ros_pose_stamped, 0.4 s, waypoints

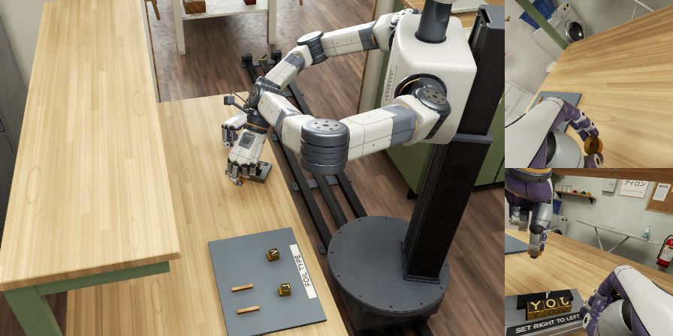R 546 138 28, -2 58 -81, 73 57 38, 0, tips 21 44 80, 17 48 125, 6 43 74, -10 40 66, -23 38 60. L 508 288 75, 0 2 -100, -37 -93 -1, 20, tips 16 -27 124, 24 -61 126, 7 -63 125, -10 -43 56, -22 -42 51. Base. Camera 326 1281 1004, 11 -74 -66, -99 -15 0
right_pose: {position: {x: 0.5456, y: 0.1382, z: 0.0279}, orientation: {x: -0.375, y: -0.875, z: -0.276, w: 0.131}}
right_gripper: {position: 0.0000}
right_thumb: {thumb_x: 0.0208, thumb_y: 0.0440, thumb_z: 0.0805}
right_index: {index_x: 0.0172, index_y: 0.0481, index_z: 0.1246}
right_middle: {middle_x: 0.0058, middle_y: 0.0433, middle_z: 0.0741}
right_ring: {ring_x: -0.0099, ring_y: 0.0400, ring_z: 0.0657}
right_little: {little_x: -0.0227, little_y: 0.0385, little_z: 0.0598}
left_pose: {position: {x: 0.5082, y: 0.2878, z: 0.0753}, orientation: {x: -0.982, y: 0.190, z: 0.002, w: 0.008}}
left_gripper: {position: 0.0197}
left_thumb: {thumb_x: 0.0157, thumb_y: -0.0271, thumb_z: 0.1243}
left_index: {index_x: 0.0238, index_y: -0.0611, index_z: 0.1263}
left_middle: {middle_x: 0.0066, middle_y: -0.0625, middle_z: 0.1252}
left_ring: {ring_x: -0.0100, ring_y: -0.0433, ring_z: 0.0558}
left_little: {little_x: -0.0220, little_y: -0.0418, little_z: 0.0511}
base: {forward: 0.0000, left: 0.0000, turn_left: 0.000}

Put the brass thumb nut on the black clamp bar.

right_pose: {position: {x: 0.5462, y: 0.1376, z: 0.0203}, orientation: {x: -0.378, y: -0.876, z: -0.270, w: 0.132}}
right_thumb: {thumb_x: 0.0209, thumb_y: 0.0438, thumb_z: 0.0807}
right_index: {index_x: 0.0171, index_y: 0.0474, index_z: 0.1247}
right_middle: {middle_x: 0.0058, middle_y: 0.0433, middle_z: 0.0740}
right_ring: {ring_x: -0.0099, ring_y: 0.0400, ring_z: 0.0656}
right_little: {little_x: -0.0224, little_y: 0.0385, little_z: 0.0605}
left_pose: {position: {x: 0.5083, y: 0.2058, z: 0.0697}, orientation: {x: -0.980, y: 0.201, z: 0.003, w: 0.007}}
left_gripper: {position: 0.0049}
left_thumb: {thumb_x: 0.0179, thumb_y: -0.0453, thumb_z: 0.1192}
left_index: {index_x: 0.0218, index_y: -0.0499, index_z: 0.1227}
left_middle: {middle_x: 0.0062, middle_y: -0.0549, middle_z: 0.1223}
left_ring: {ring_x: -0.0102, ring_y: -0.0435, ring_z: 0.0555}
left_little: {little_x: -0.0216, little_y: -0.0419, little_z: 0.0513}
base: {forward: 0.0001, left: -0.0002, turn_left: 0.000}
